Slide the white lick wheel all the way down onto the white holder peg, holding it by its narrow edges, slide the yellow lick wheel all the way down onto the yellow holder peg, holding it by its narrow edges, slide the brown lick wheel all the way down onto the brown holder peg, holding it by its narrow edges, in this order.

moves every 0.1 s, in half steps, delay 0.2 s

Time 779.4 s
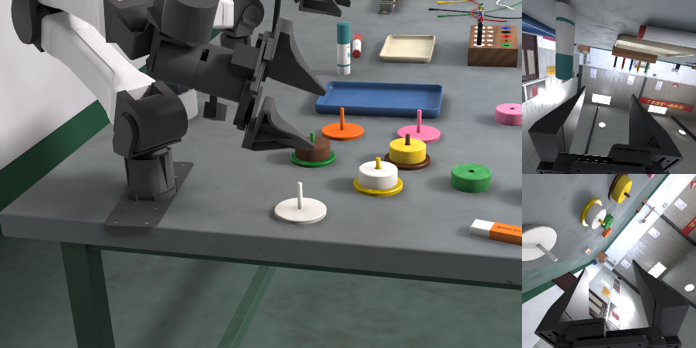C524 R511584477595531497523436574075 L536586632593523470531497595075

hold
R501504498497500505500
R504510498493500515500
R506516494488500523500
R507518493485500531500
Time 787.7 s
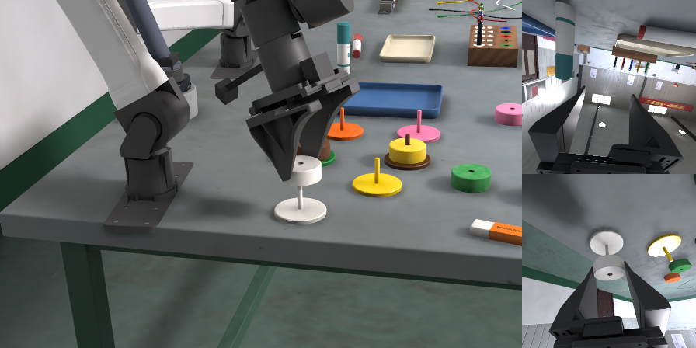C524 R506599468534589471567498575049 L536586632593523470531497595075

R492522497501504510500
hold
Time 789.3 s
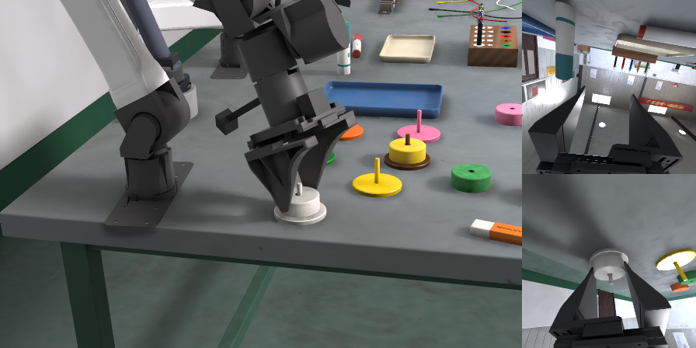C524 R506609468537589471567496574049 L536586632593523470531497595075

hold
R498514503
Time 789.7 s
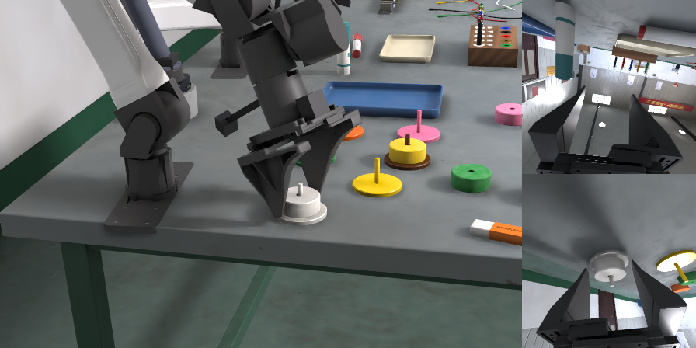C524 R505610468536589472567496574072 L536586632593523470531497595075

hold
R496482502504502500500
R491454504
R494422506502502501500
R507394511499498497500
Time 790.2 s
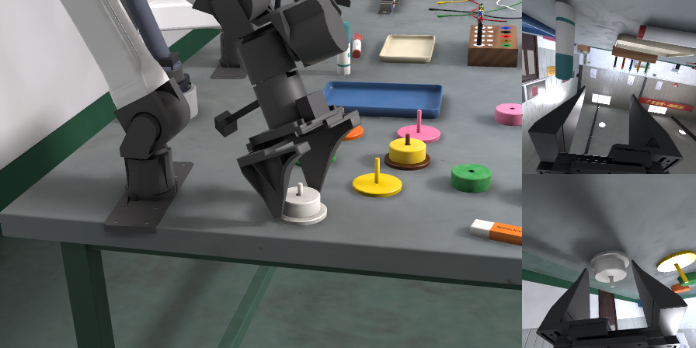C524 R504609468535589472568497573072 L536586632593523470531497595075

R537400528496488495500
R558430551495478497500
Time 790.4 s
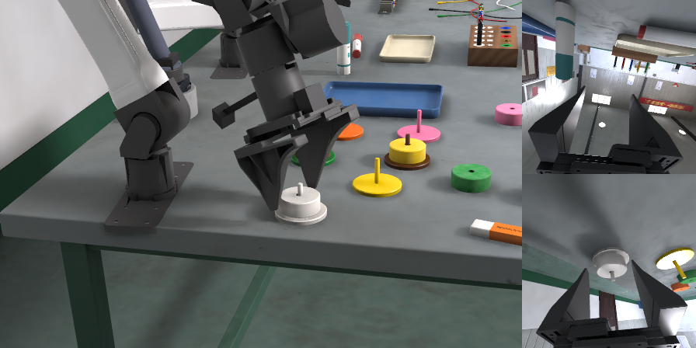C524 R506603468537589471567496574072 L536586632593523470531497595075

R576466574494470501500
R590492583495466504500
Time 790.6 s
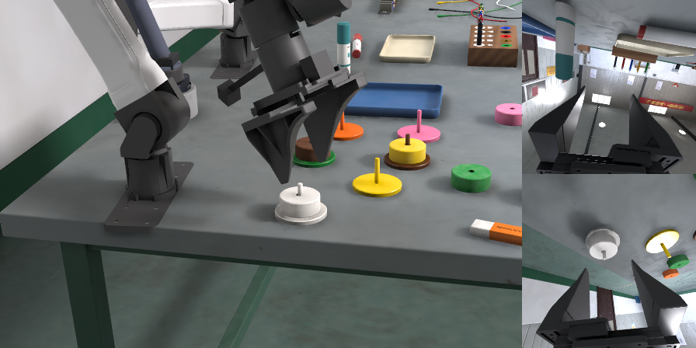C524 R512594472543586473561494579072 L536586632593523470531497595075

R602498586494466501500
R616490586495464492500
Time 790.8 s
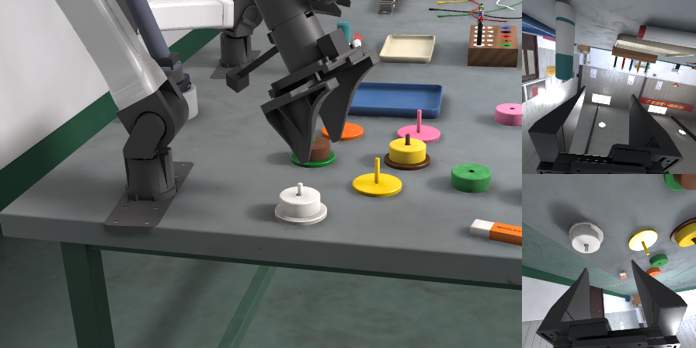C524 R517596479542588478552497585072 L536586632593523470531497595075

R630480587496462483500
R637476587497460479500
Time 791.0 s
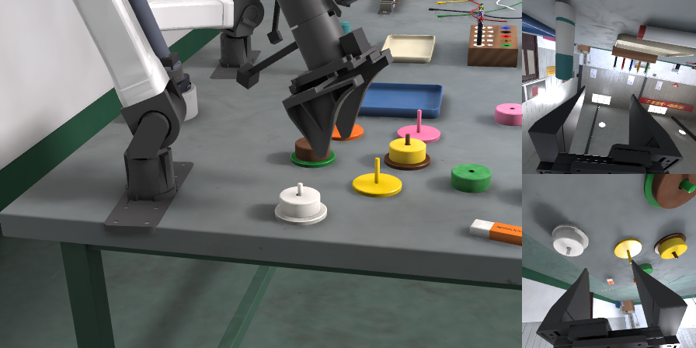C524 R523596486542589481543499590072 L536586632593523470531497595075

R634482583496462481500
R626492578495468482500
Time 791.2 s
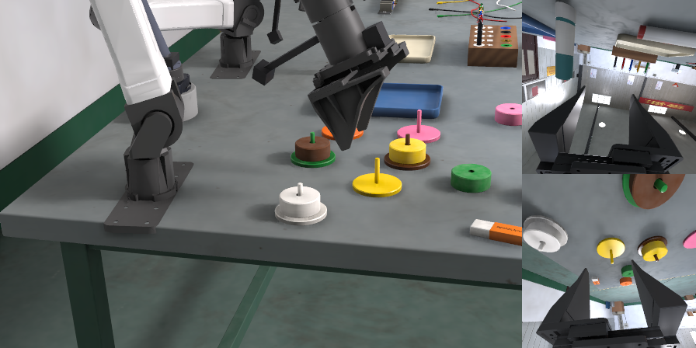C524 R529596491545588484537498593072 L536586632593523470531497595075

R606502568
R582508554498488489500
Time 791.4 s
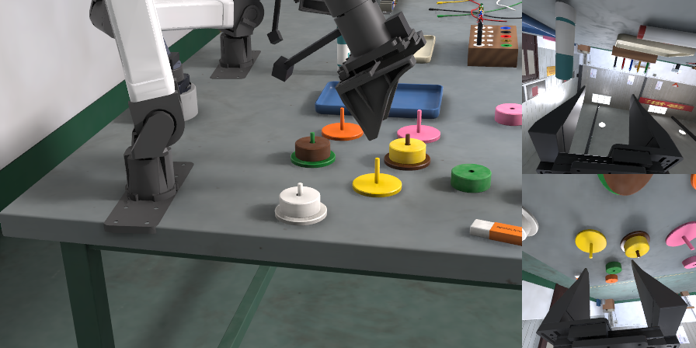C524 R537596497549587488529497596072 L536586632593523470531497595075

R557506534
R540500519
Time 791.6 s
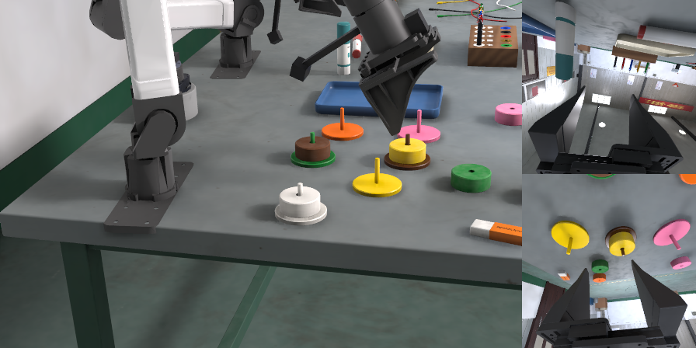C524 R543597502550586490524497597072 L536586632593523470531497595075

hold
hold
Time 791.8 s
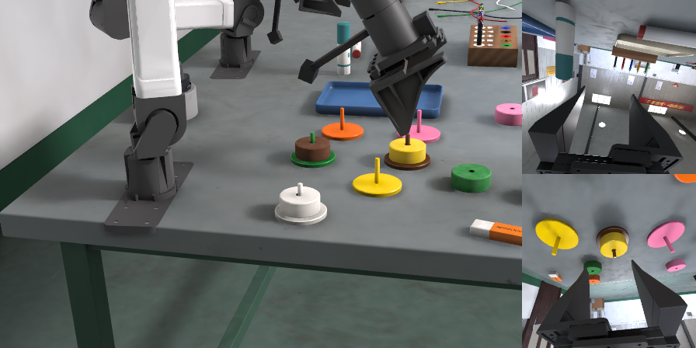C524 R544598503550586490523498597072 L536586632593523470531497595075

hold
hold
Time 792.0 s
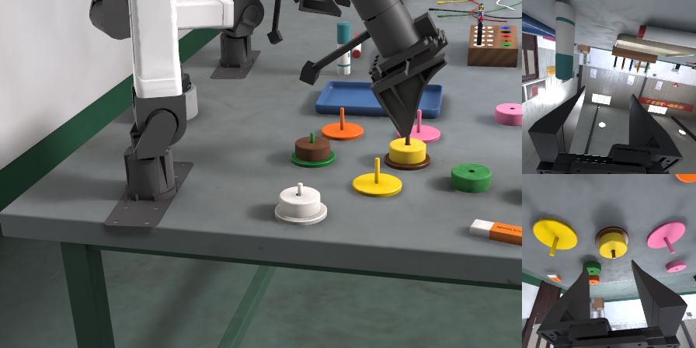C524 R545598503550586490523498597072 L536586632593523470531497595075

R519512507500500493500
R514532511500500496500
R510552514499498497500
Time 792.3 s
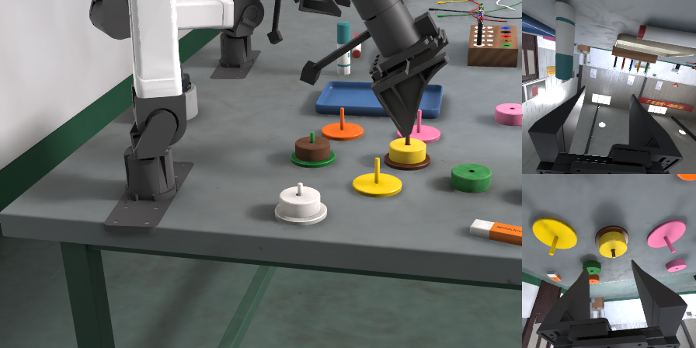C524 R545598503551586490523498597072 L536586632593523470531497595075

R503570514
R496576510
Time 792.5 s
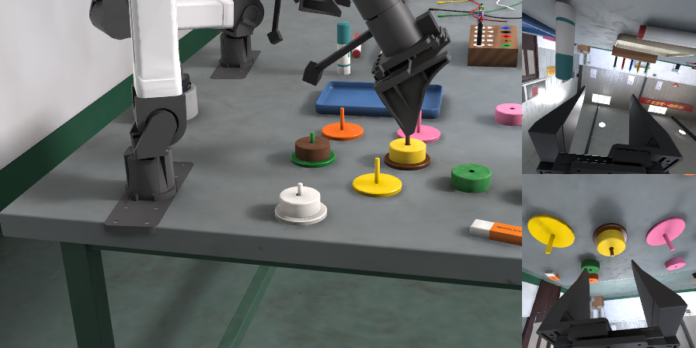C524 R546600504552585491522497597072 L536586632593523470531497595075

R497566508499498502494
R503546507
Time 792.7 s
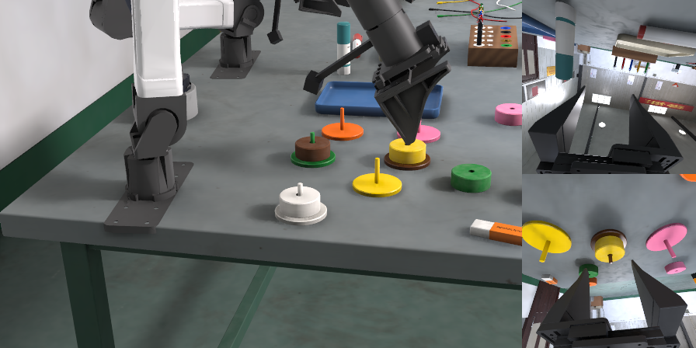C524 R545604504551586491522498598072 L536586632593523470531497595075

R506534506499500497500
hold
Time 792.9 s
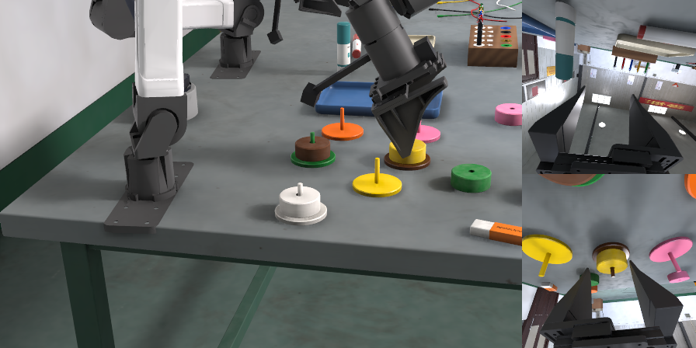C524 R545608504550586491522498598066 L536586632593523470531497595075

hold
hold
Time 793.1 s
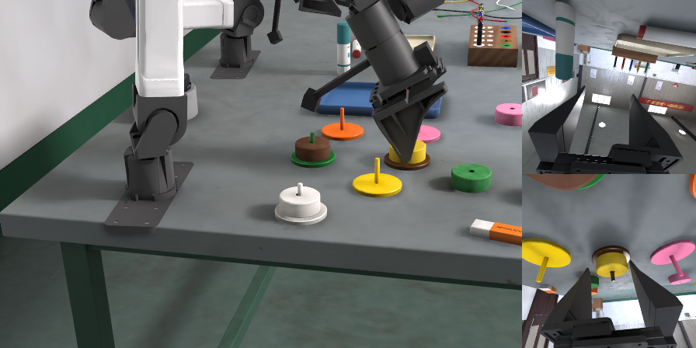C524 R545609505551586491521498598066 L536586632593523470531497595075

R498520503497500501478
hold
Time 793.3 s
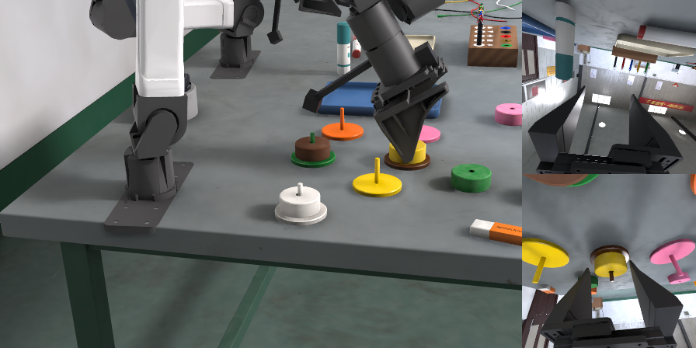C524 R546608505551585491521497598066 L536586632593523470531497595075

R496520502
hold
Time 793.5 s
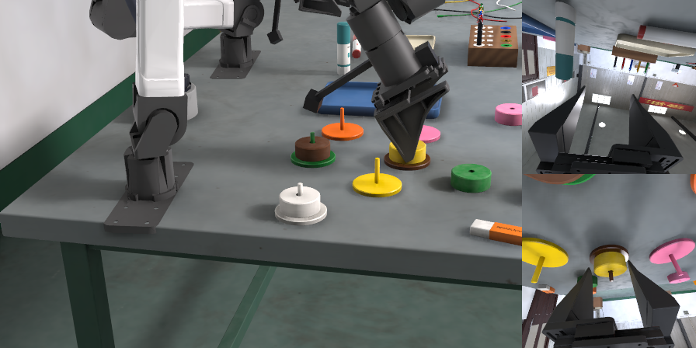C524 R546608505552585491521497598049 L536586632593523470531497595075

hold
hold
R496520502499500502490
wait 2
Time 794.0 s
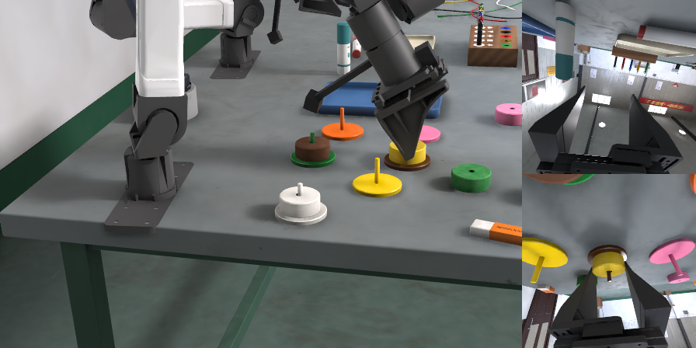C524 R546608505552585491521498598049 L536586632593523470531497595075

hold
hold
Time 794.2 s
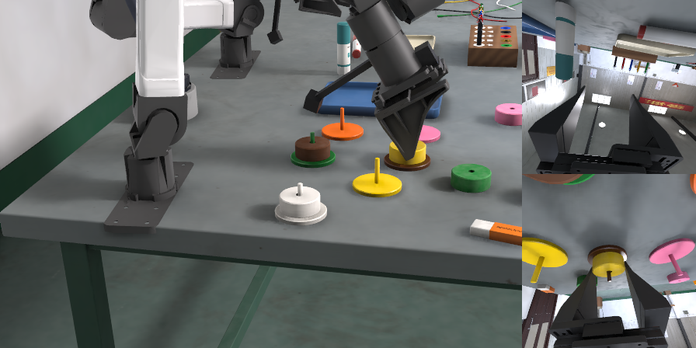C524 R546608505552585491521497598049 L536586632593523470531497595075

hold
R501482498
R505446496500500500500
R503422495
R503400495501498498500
R502388494502496494500
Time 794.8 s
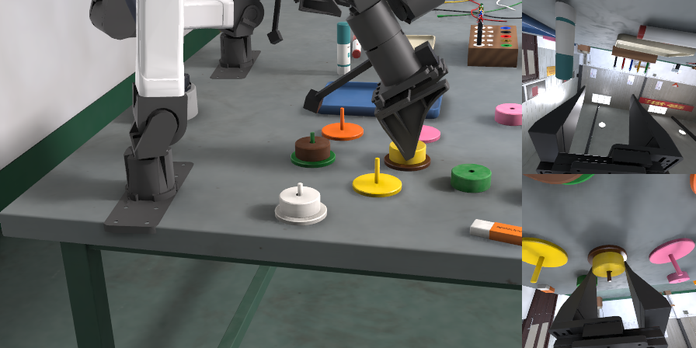C524 R546608504551586491521498598049 L536586632593523470531497595075

R492390483500494493500
R470414455496492495500
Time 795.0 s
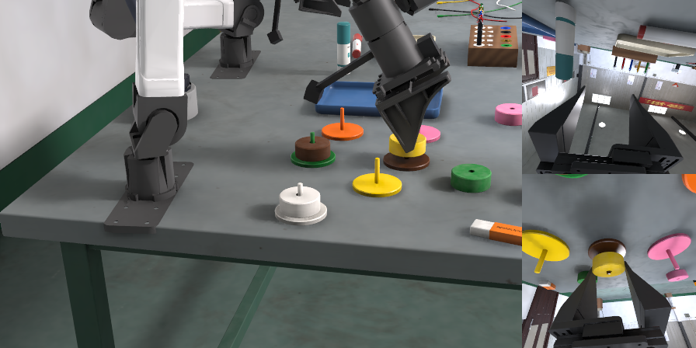C524 R547602504551586491522498598049 L536586632593523470531497595075

R448446425493492496500
R431474399490492496500
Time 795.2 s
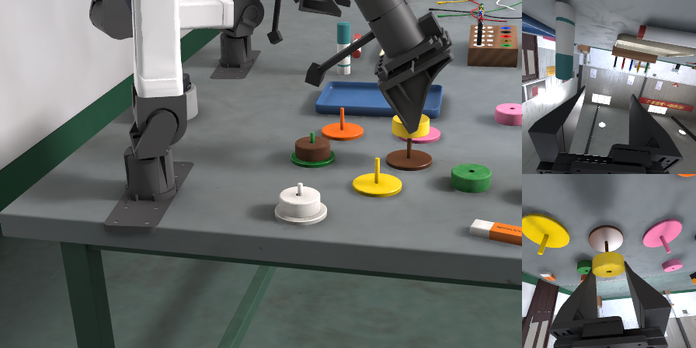C524 R547594503554584491521497598049 L536586632593523470531497595075

R422500391490494496500
R436524410493494496500
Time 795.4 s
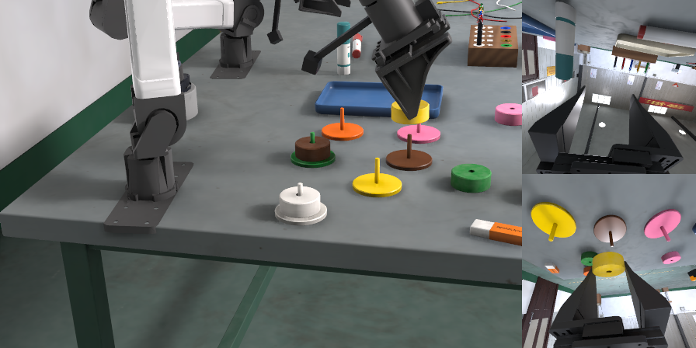C524 R545590498555583490521498598049 L536586632593523470531497595075

R469532440500496493500
R496532473504494490500
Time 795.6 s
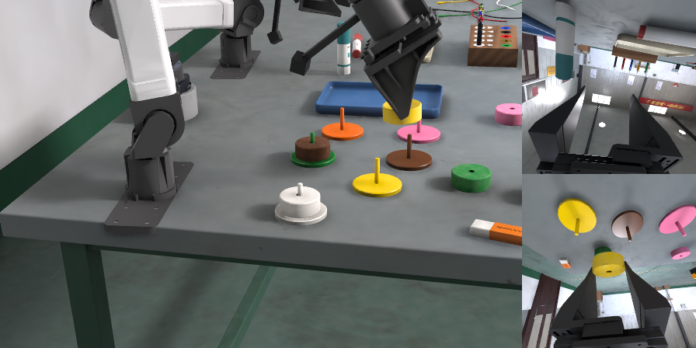C524 R538591489555583487522500597049 L536586632593523470531497595075

R510528492505494492500
R513516501
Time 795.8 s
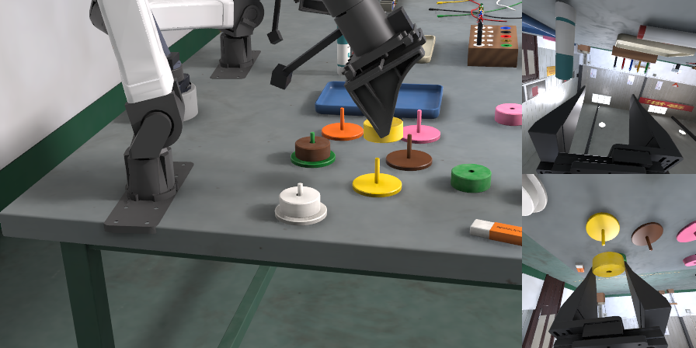C524 R533594484552584486523502597049 L536586632593523470531497595075

R515508502503494492500
hold
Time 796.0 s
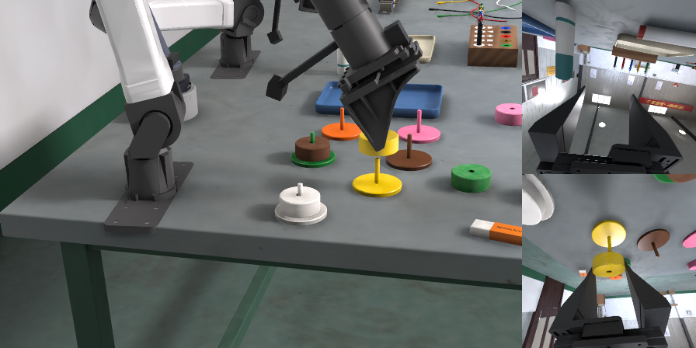C524 R533597484553584487522500597049 L536586632593523470532497595075

hold
hold
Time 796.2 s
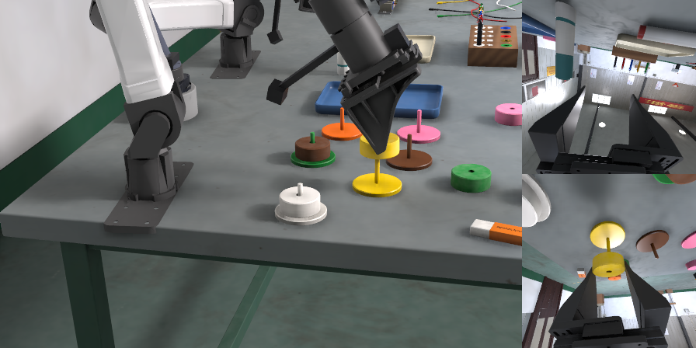C524 R534597484554584488522500598049 L536586632593523470531497595075

R508504498
hold
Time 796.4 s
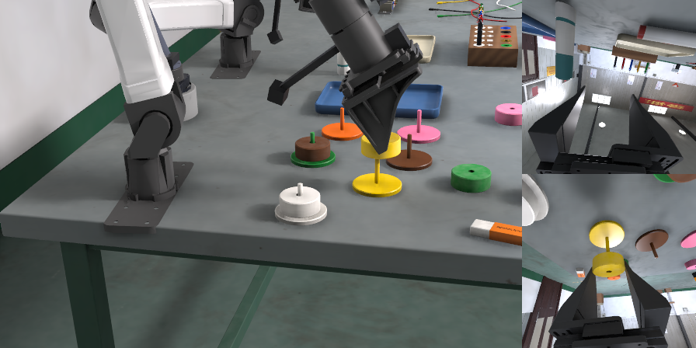C524 R534597484554583489521500598049 L536586632593523470531497595075

R501508498503498499500
R496512502503498502500
R493514503
R492516505505498503500
R491520504504498505500
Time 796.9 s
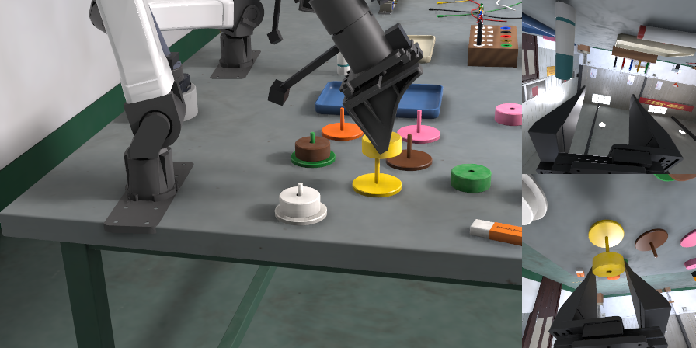C524 R534597484554583489521499598049 L536586632593523470531497595075

R493522503503498507500
R494524501503498507500
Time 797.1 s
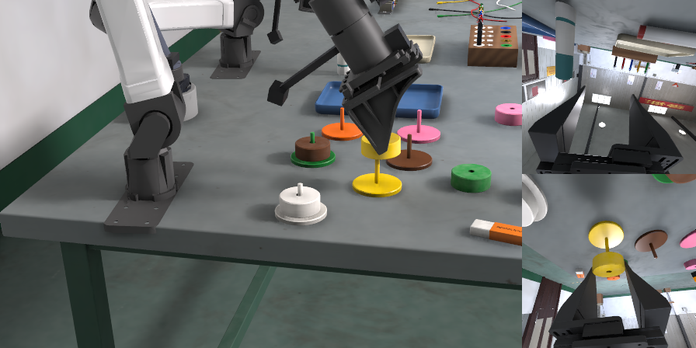C524 R534598484554584490521499598049 L536586632593523470531497595075

R494528501502498508500
R493528500502498508500
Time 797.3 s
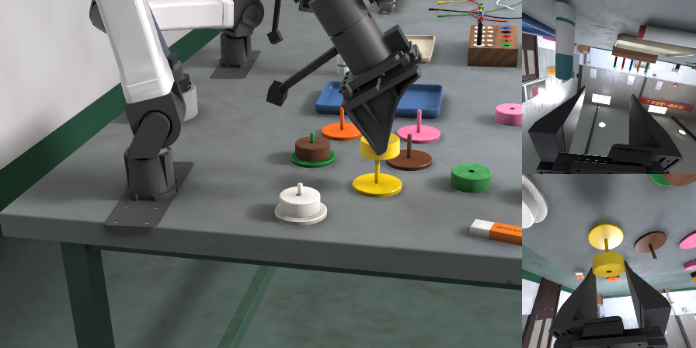C524 R534598484553584490521499598049 L536586632593523470531497595075

R493528500502498508500
hold
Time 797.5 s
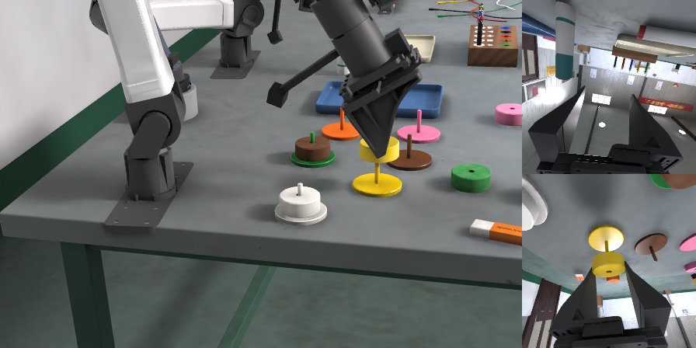C524 R533599485552585490521499598049 L536586632593523470531497595075

hold
R496518500
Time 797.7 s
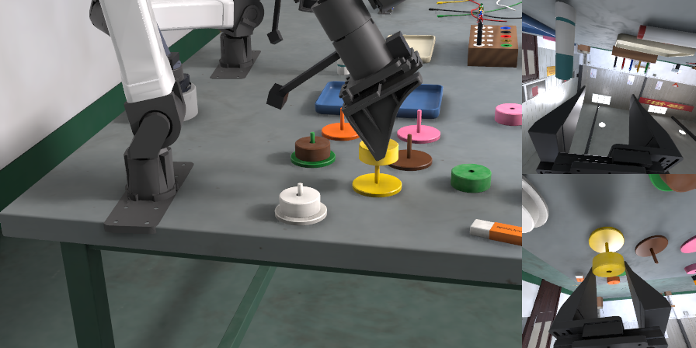C524 R533600485551585490521499598049 L536586632593523470531497595075

hold
hold
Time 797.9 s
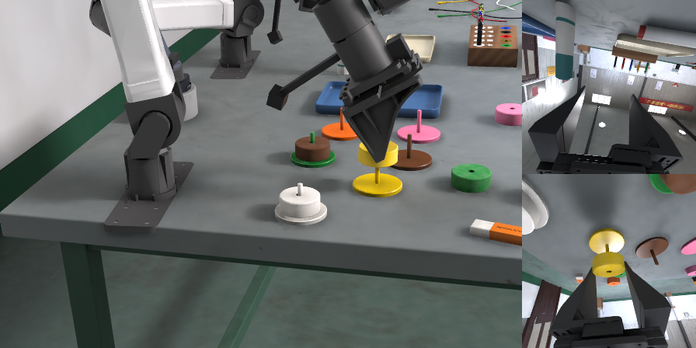C524 R533600485551586490521499598049 L536586632593523470531497595075

R506526499501500498500
R513536499502500494500
R513548499
R510552499
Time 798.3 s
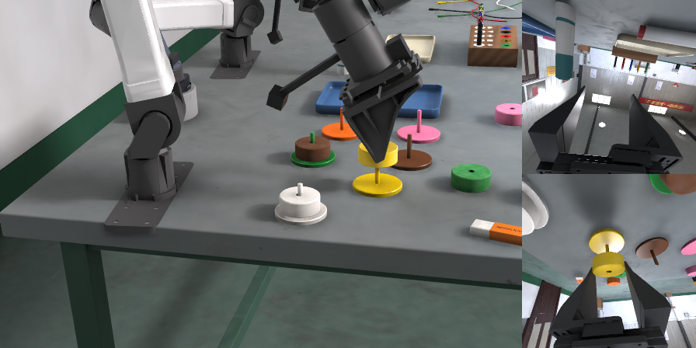C524 R533601485551586490521499598049 L536586632593523470531497595075

R510544499502498497500
R508534498
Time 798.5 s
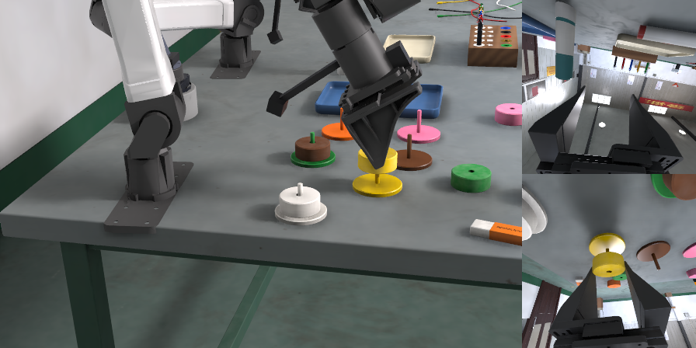C524 R533606485550586490521499598049 L536586632593523470531497595075

R508522498
hold
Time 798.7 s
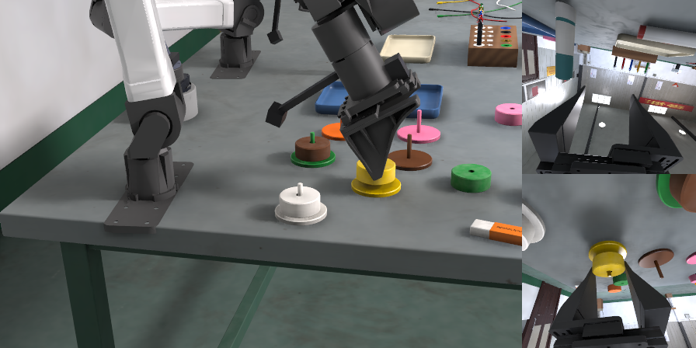C524 R532608485550586490521499598049 L536586632593523470531497595075

hold
hold
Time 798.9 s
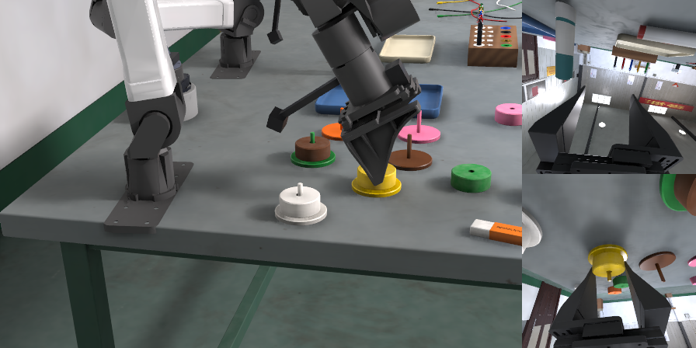C524 R533608484551585490521499598049 L536586632593523470531497595075

hold
R498514499502498501523
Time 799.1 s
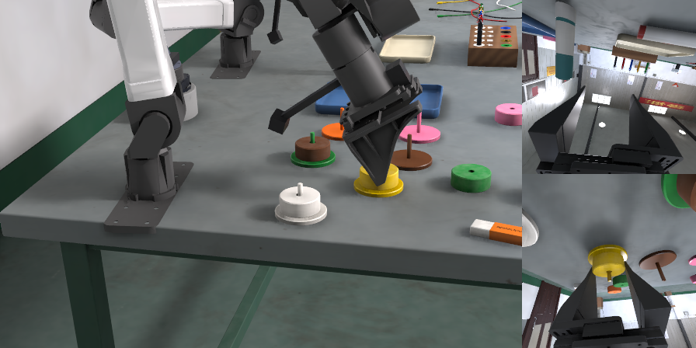C524 R534608484552585490521498598049 L536586632593523470531497595075

hold
hold
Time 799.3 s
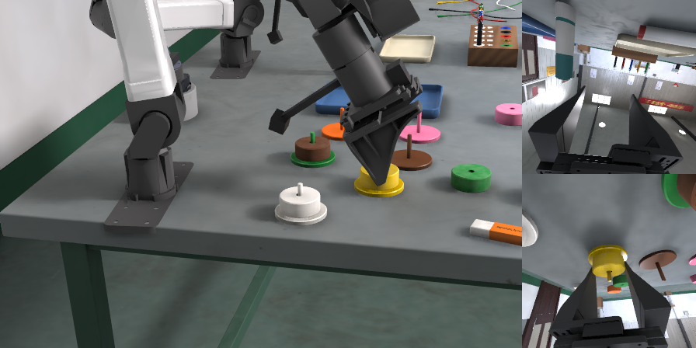C524 R534608484552585490521498598056 L536586632593523470531497595075

hold
hold
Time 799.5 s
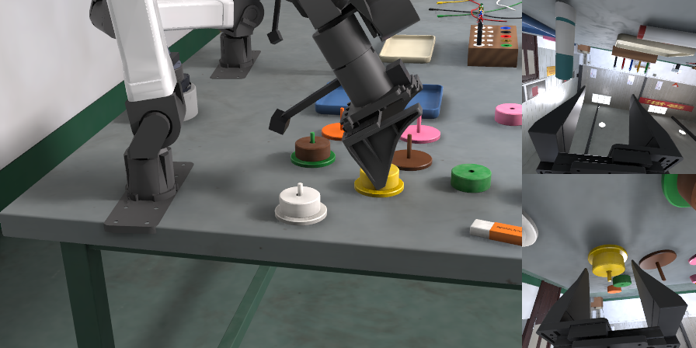C524 R534608484552585490521498598072 L536586632593523470531497595075

hold
R493486500501498503500
R487460501500498504500
R483428508
R478402519
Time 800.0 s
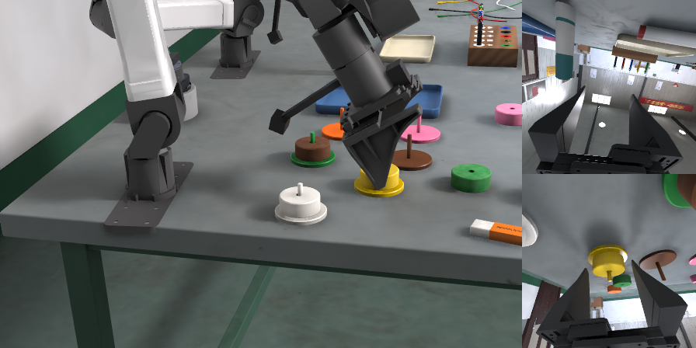C524 R533608484551585490521498598072 L536586632593523470531497595075

R470398543498494499500
R449420565500490500500
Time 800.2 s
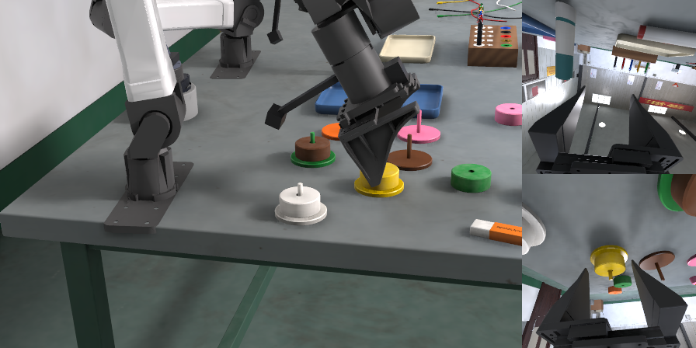C524 R532603485550586491520499598072 L536586632593523470531497595075

R418460585500488507500
R395492587501488513500
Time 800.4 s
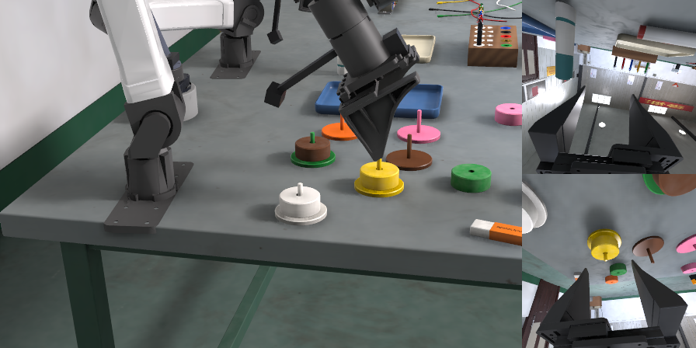C524 R532595489554584492517498599072 L536586632593523470531497595075

R392516581500490514500
R392536569499494516500
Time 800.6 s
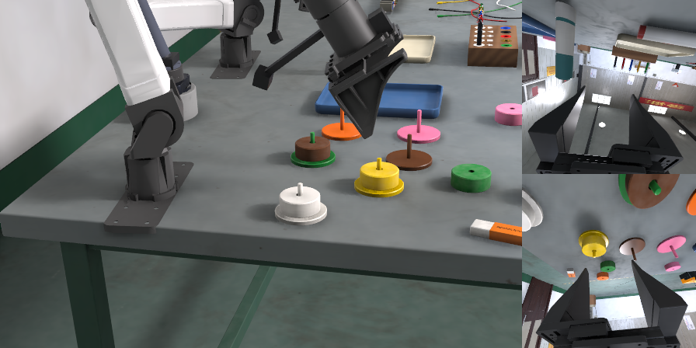C524 R527592497555584497511497599072 L536586632593523470532497595075

R415544555498496511500
R447536542501500503500
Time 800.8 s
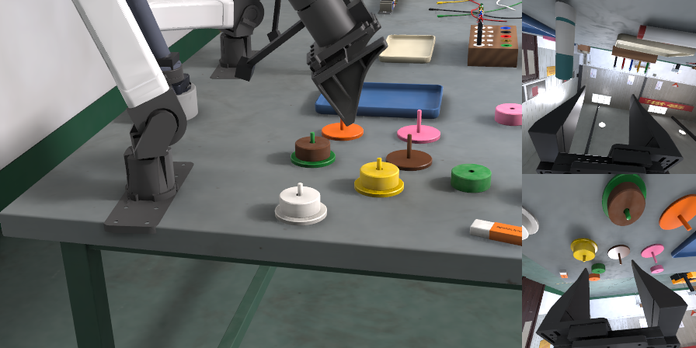C524 R520593504553585500505496600072 L536586632593523470531497595075

R473522523
R492510509
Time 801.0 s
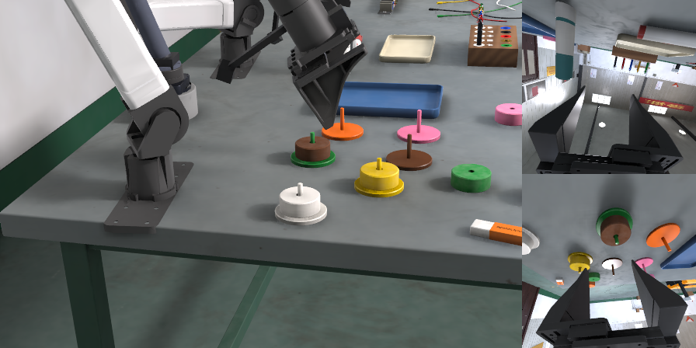C524 R515597509550586502502497600072 L536586632593523470531497595075

hold
hold
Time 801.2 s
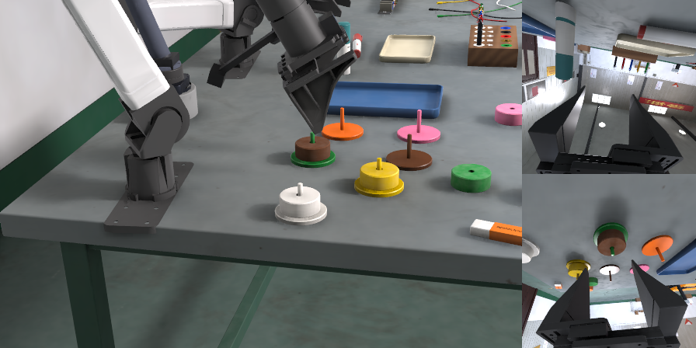C524 R513598510550587502503497600072 L536586632593523470531497595075

R504516505
R505530508
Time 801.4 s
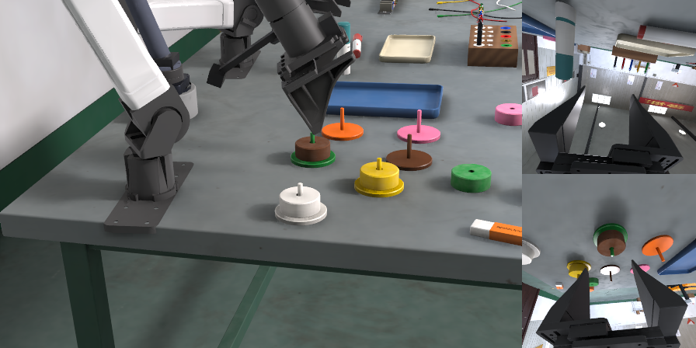C524 R513598510550587501504496600072 L536586632593523470531497595075

R502546511500502496500
R501556510502502497500
